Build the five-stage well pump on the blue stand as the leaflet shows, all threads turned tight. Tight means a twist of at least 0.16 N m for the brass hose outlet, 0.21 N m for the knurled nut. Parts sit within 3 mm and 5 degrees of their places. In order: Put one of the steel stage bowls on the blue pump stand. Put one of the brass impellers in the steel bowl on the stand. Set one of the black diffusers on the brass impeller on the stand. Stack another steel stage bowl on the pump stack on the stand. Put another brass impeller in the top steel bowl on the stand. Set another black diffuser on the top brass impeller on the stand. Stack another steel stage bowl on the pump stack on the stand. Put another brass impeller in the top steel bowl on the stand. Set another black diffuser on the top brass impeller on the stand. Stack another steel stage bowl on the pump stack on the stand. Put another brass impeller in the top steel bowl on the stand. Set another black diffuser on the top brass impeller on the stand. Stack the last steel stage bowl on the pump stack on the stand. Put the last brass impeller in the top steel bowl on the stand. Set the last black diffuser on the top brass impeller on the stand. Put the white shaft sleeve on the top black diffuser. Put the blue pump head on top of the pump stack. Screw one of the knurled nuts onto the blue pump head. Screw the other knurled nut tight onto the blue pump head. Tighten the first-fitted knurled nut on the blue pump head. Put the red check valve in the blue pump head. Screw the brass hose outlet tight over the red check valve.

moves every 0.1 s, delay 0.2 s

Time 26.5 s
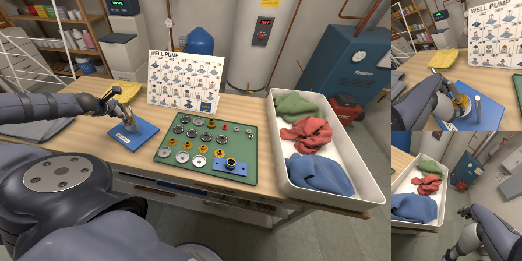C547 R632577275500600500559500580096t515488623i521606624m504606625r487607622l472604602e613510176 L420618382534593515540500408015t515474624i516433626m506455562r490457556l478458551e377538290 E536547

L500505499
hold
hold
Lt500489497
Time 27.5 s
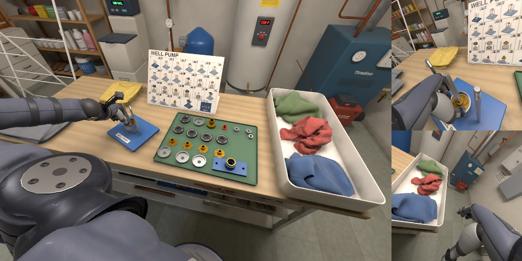C547 R632577275500600500559500580096t515488623i521606624m504606625r487607622l472604602e613510176 L420623382534593515540500408019t515478624i515430625m506457568r490458560l478460555e377540291 E536547

L500459500t500501500i499500500
L500453499i500503501r500500502
L500449500
L502447500r500501501
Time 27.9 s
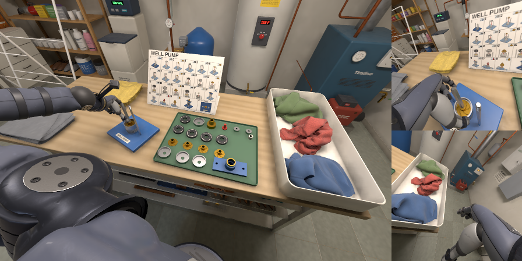C547 R632577275500600500559500580096t515488623i521606624m504606625r487607622l472604602e613510176 L420610382534593515540500408049t515497624i515409625m506457573r490459564l479461559e377535286 E536547

L506451500t500499500i500501500r500501501e500493490
L523467501500501500500
L541484501500502499500
L551496502500502500500
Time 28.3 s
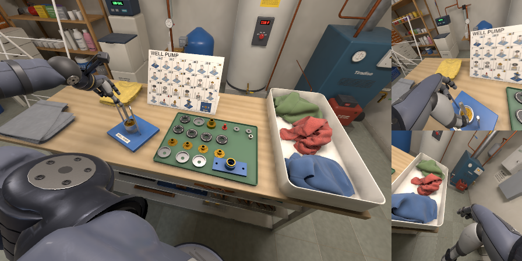C547 R632577275500600500559500580096t515488623i521606624m504606625r487607622l472604602e613510176 L421589381534593515540500408046t515495624i515411626m506457574r490460566l479461559e377529281 E536547

L553499502500502500500
L553500501500502500500
L553501500500502500500
L552505501500502500500
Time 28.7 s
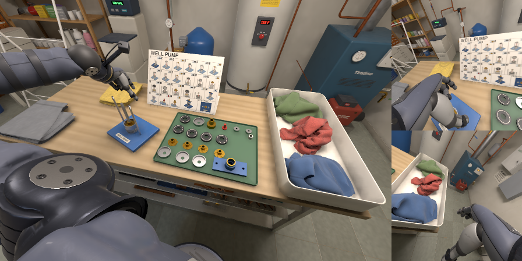C547 R632577275500600500559500580096t515488623i521606624m504606625r487607622l472604602e613510176 L441584382534593514538500407045t515495624i515412626m506457574r490460566l479461559e379533292 E536547

L549512501500502499500
L537526501
L524540500500501500500
L511548499
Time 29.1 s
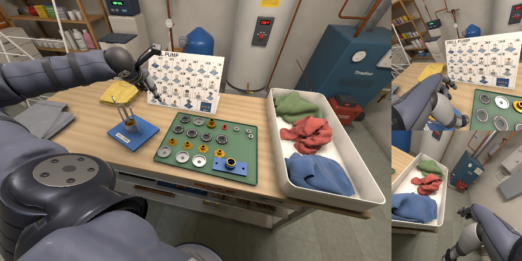C547 R632577275500600500559500580096t515488623i521606624m504606625r487607622l472604602e613510176 L463586382535593513535500406045t515495624i515412626m506457574r490460566l479461559e385543310 E536547

L503551499
L500551499
L499549500
L499543500
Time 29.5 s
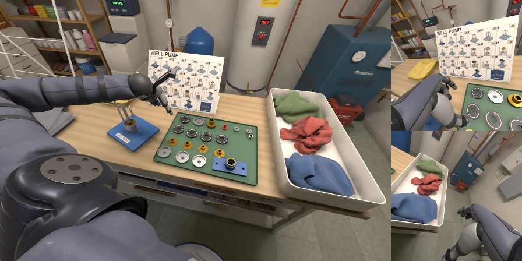C547 R632577275500600500559500580096t515488623i521606624m504606625r487607622l472604602e613510176 L469606382535593513534500406045t515495624i515412626m506457574r490460566l479461559e389549316 E536547

L500536500
L500527500
L500520499
L499511499
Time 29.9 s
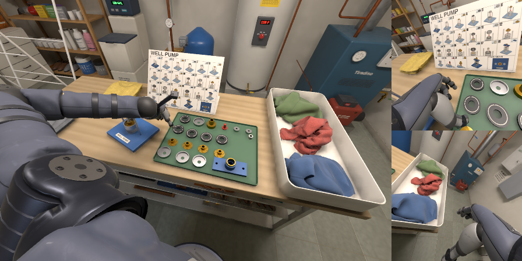C547 R632577275500600500559500580096t515488623i521606624m504606625r487607622l472604602e613510176 L469625382535593513534500406045t515495624i515412626m506457574r490460566l479461559e392554319 E536547

hold
hold
hold
hold
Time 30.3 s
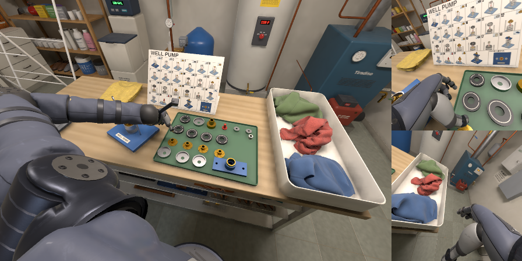C547 R632577275500600500559500580096t515488623i521606624m504606625r487607622l472604602e613510176 L469630382535593513534500406045t515495624i515412626m506457574r490460566l479461559e393556320 E536547

hold
L508507504
L516514507
L517517508
L514516507
L508514503
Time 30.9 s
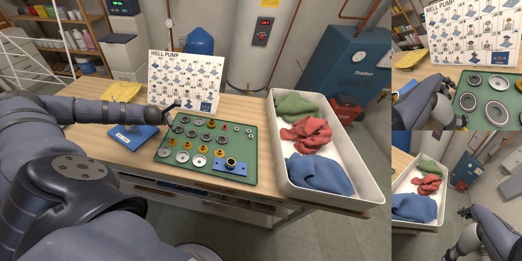C547 R632577275500600500559500580096t515488623i521606624m504606625r487607622l472604602e613510176 L472633383535593513534500406045t515495624i515412626m506457574r490460566l479461559e395560323 E536547

L503512501
L501507500
hold
hold
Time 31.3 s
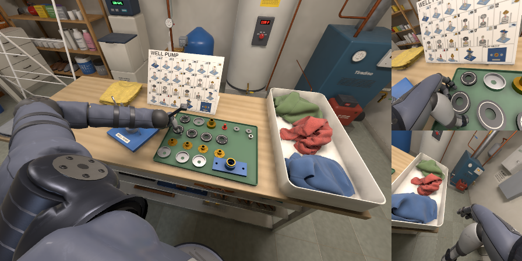C547 R632577275500600500559500580096t515488623i521606624m504606625r487607622l472604602e613510176 L476639385535593513534500406045t515495624i515412626m506457574r490460566l479461559e399566325 E536547

hold
Lt500495500i500504500
hold
Lt500495500
Lt500496500i500504500
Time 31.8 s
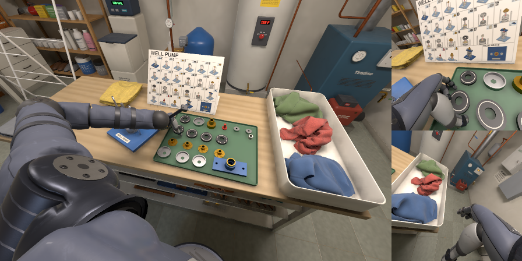C547 R632577275500600500559500580096t515488623i521606624m504606625r487607622l472604602e613510176 L477640385535593513534500406044t515494624i515413626m506457574r490460566l479461559e399566325 E536547

Lt500496500i500504500
Lt500496500i500504500
Lt500496500i500504500
Li500504500
Lt501491499i501510499m500500497r500500497l500500498
Lt501486498i501514498
L500494500m500500497r500500497l501500497
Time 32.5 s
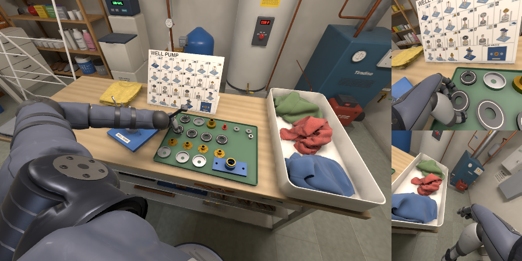C547 R632577275500600500559500580096t515488623i521606624m504606625r487607622l472604602e613510176 L477640385535593513534500406034t515487624i515419626m506457574r490460566l479461559e399566325 E536547

L500482500t500484498i501515498m500500497r500500497
L497469500m500500497l501500498
L493461499m500500497r500500497l500500498
L486457499
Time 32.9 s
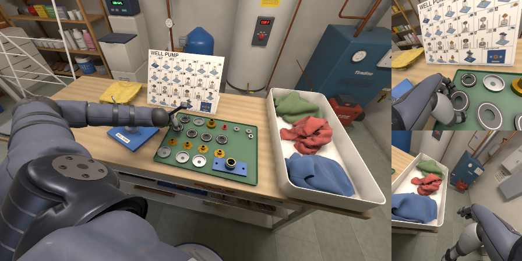C547 R632577275500600500559500580096t515488623i521606624m504606625r487607622l472604602e613510176 L476635385535593513534500406033t515486624i515420625m506457570r490460562l479460556e398565325 E536547

L478456498t502485498m500500497r500499497l500500498
L471456498500499499500
L466457497m500500497r500499498l500499498e480467471
L464457497500498500500e480469467
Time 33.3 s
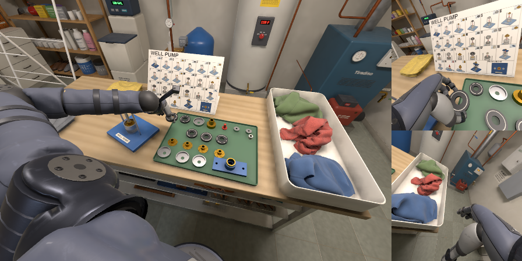C547 R632577275500600500559500580096t515488623i521606624m504606625r487607622l472604602e613510176 L471619384535593513535500406033t515486624i515420625m506457567r490460559l479460554e392554320 E536547

L464457497e484469466
L462460497500499500500m500499499r499499499l500499499e486470464
L459465497500498500500
L454472496
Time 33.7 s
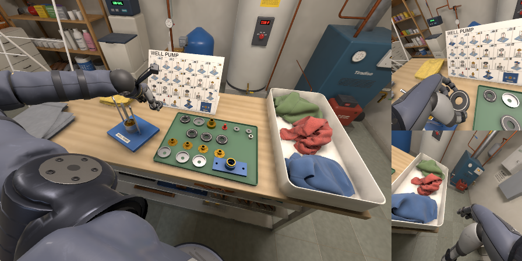C547 R632577275500600500559500580096t515488623i521606624m504606625r487607622l472604602e613510176 L454598383535593514537500407033t515486624i515420625m506457564r490459557l478459552e384539306 E536547

L450483496500498500500t500485498m500499499r500498499
L451490496500498500500
L457496497499498500500
L466500498500498500500
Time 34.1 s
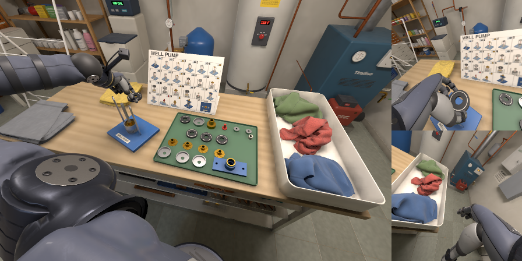C547 R632577275500600500559500580096t515488623i521606624m504606625r487607622l472604602e613510176 L434588382535593516540500408033t515486624i515420625m506455563r490457556l478459551e379529290 E536547

L477505499
L488506499
L495503499
hold
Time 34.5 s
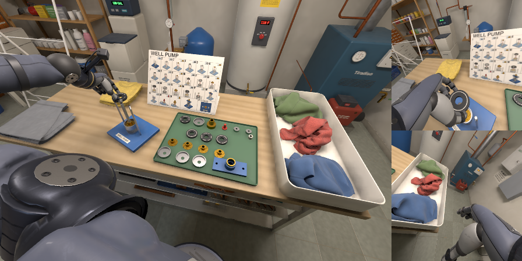C547 R632577275500600500559500580096t515488623i521606624m504606625r487607622l472604602e613510176 L421589381535592516541500409033t515486624i515420625m506455562r490457556l478459551e379525281 E536547

L500500500
hold
L501503500
L501509501499499500500
L501513501
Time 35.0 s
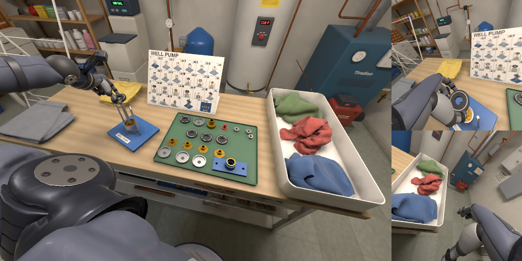C547 R632577275500600500559500580096t515488623i521606624m504606625r487607622l472604602e613510176 L420589381534593516542500409033t515486624i515420625m506455562r490457556l478459551e379524281 E536547

L501514501
L501514500
L500514499
L500518499
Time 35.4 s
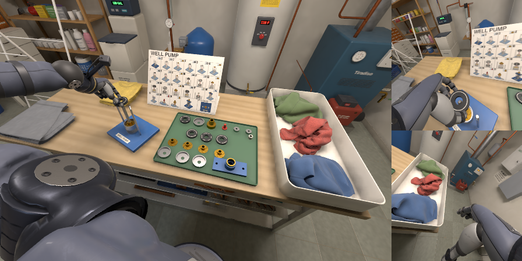C547 R632577275500600500559500580096t515488623i521606624m504606625r487607622l472604602e613510176 L421594381534593516542500409033t515486624i515420625m506455562r490457556l478459551e379526283 E536547

L500524500
L500531500
L500535500
L500535500
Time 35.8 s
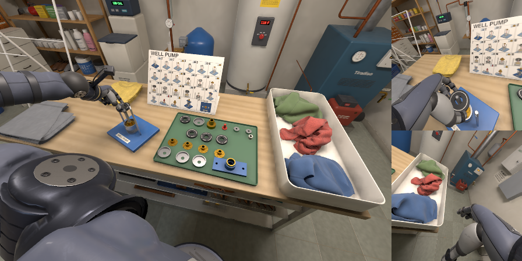C547 R632577275500600500559500580096t515488623i521606624m504606625r487607622l472604602e613510176 L421601381534593516542500409033t515486624i515420625m506455562r490457556l478459551e378528286 E536547

L500531500
L500525500
L500518500
L500513499
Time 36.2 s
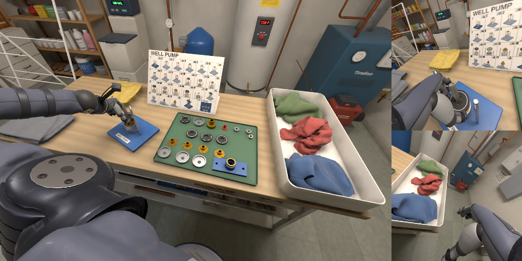C547 R632577275500600500559500580096t515488623i521606624m504606625r487607622l472604602e613510176 L421617381534593516542499409033t515486624i515420625m506455562r490457556l478459551e378534290 E536547

L500508499
L500505500500500501500
hold
hold
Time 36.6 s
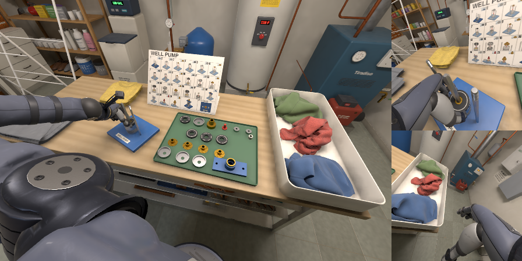C547 R632577275500600500559500580096t515488623i521606624m504606625r487607622l472604602e613510176 L421623381534593516542500409033t515486624i515420625m506455562r490457556l478459551e378537292 E536547

hold
Lt500488499i501511499
L500500500t500496500i500504500
L500499500t500501500i500499500
L500497500t500502500i500498500
L500488500t500503500i500497500
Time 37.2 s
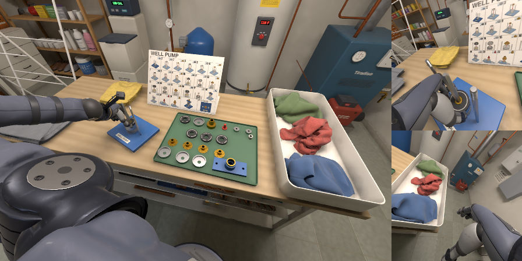C547 R632577275500600500559500580096t515488623i521606624m504606625r487607622l472604602e613510176 L421623381534593516542500409034t515487624i515420626m506455562r490457556l478459551e378538293 E536547

L500476500t500504500i500496500
L500466499t500506500i500494500m500501505r500502504l500501502
L500459499m500502507r500501503l501502506e500484485
L500453500m500501508r500502507
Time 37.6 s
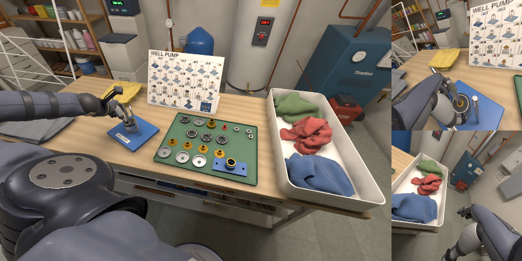C547 R632577275500600500559500580096t515488623i521606624m504606625r487607622l472604602e613510176 L421616381534593516542500409040t514491624i514415626m506455563r490457556l478459551e378535291 E536547

L501449500m500500506r500501504l500500502
L503448501m500500504r500500503l500500502
L508453502m500500503r500500502
L525472505r500500502l501501503
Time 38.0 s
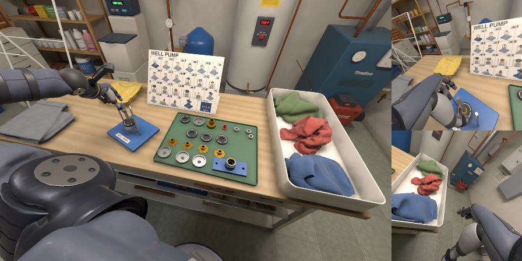C547 R632577275500600500559500580096t515488623i521606624m504606625r487607622l472604602e613510176 L421596381533593516543500409045t515495624i514412626m506456572r490459562l478460557e379527284 E536547

L542494508r500500502
L551507511r500500502
L551511511r500501501
L550514510
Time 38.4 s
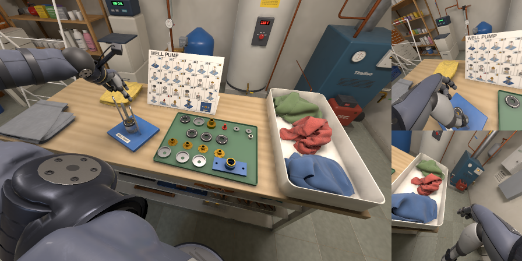C547 R632577275500600500559500580096t515488623i521606624m504606625r487607622l472604602e613510177 L434586384533593516542500409045t515495624i514412626m506457574r490459565l479461559e380526288 E536547

L548518508
L546523508
L544528508
L541532508
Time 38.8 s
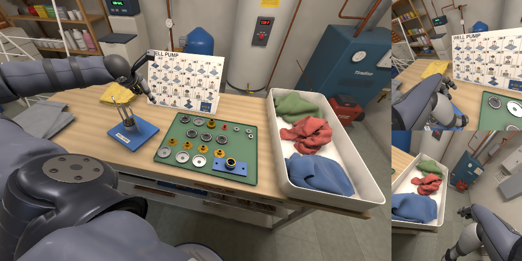C547 R632577275500600500559500580096t515488623i521606624m504606625r487607622l472604602e613510176 L455593387533593515542500409045t515495624i515412626m506457574r490460566l479461560e384537306 E536547

L539536507
L538537507
L537536506
L536535506
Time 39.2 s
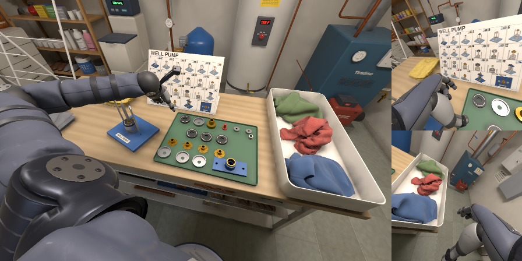C547 R632577275500600500559500580096t515488623i521606624m504606625r487607622l472604602e613510176 L472607390534593515542500409045t515495624i514412626m506457574r490460566l479461560e393554321 E536547

L535533506e530531518
L531530505
L526524505
L519519503
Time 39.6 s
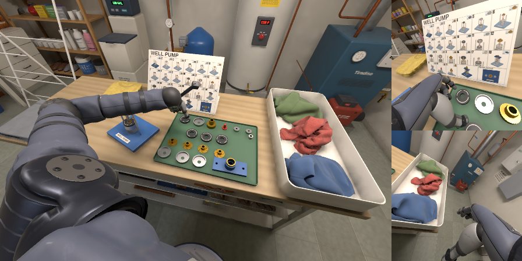C547 R632577275500600500559500580096t515488623i521606624m504606625r487607622l472604602e613510176 L488622393533593515542500409045t515495624i514412626m506457574r490460566l479461560e406570330 E536547

L514513502
L507507501
hold
L500500500
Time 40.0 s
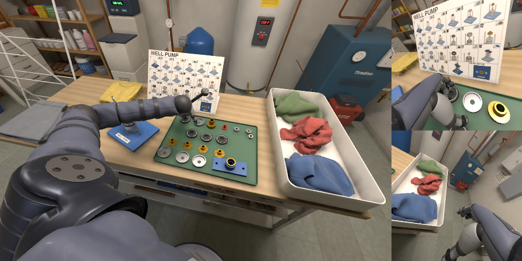C547 R632577275500600500559500580096t515488623i521606624m504606625r487607622l472604602e613510176 L495630394534593515542500409045t515495624i515412626m506457574r490460566l479461560e414578334 E536547

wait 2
L508507504
L515514507
L517517507
L513516506
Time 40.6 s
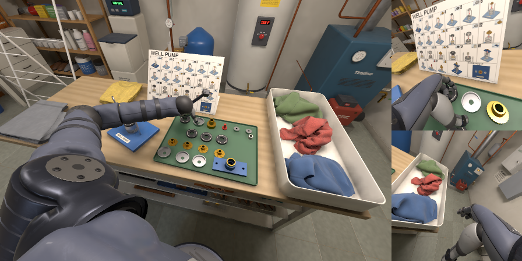C547 R632577275500600500559500580096t515488623i521606624m504606625r487607622l472604602e613510176 L497631395534593516542500409045t515495624i514412626m506457574r490460566l479461560e416579334 E536547

L508514504501500499500
L503512502
L501507500
hold
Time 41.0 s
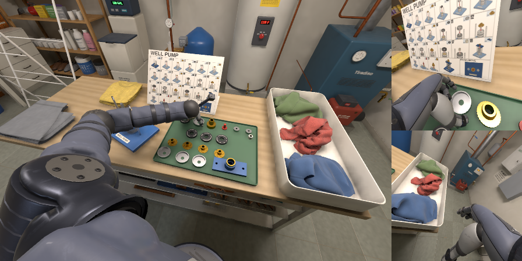C547 R632577275500600500559500580096t515488623i521606624m504606625r487607622l472604602e613510176 L502637397534593516542500409045t515495624i514412626m506457574r490460566l479461560e422584335 E536547

hold
hold
Lt500496500i500503500
Lt500495500i500504500
Lt500495500i500504500
